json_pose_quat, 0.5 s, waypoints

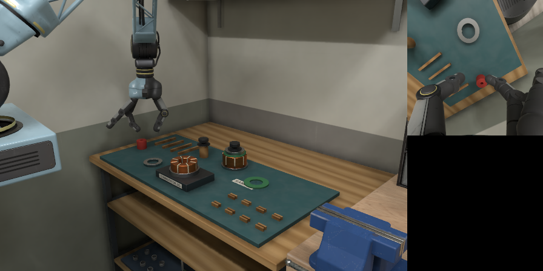R 598 286 116, -4 2 -100, -82 57 4, 44, tips 0 -35 176, 30 125 157, 0 33 178, -30 123 159. Camera -25 -826 497, 59 74 -32, 78 -63 -3
{"arm": {"position": [0.598, 0.286, 0.116], "rotation": [0.013, 0.466, -0.885, -0.016], "gripper": 0.044, "thumb": [0.000, -0.035, 0.176], "index": [0.030, 0.125, 0.157], "middle": [0.000, 0.033, 0.178], "ring": [-0.030, 0.123, 0.159]}}

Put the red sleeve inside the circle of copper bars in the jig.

{"arm": {"position": [0.604, 0.349, 0.079], "rotation": [0.009, 0.609, -0.793, -0.013], "index": [0.030, 0.125, 0.156], "ring": [-0.030, 0.126, 0.156]}}
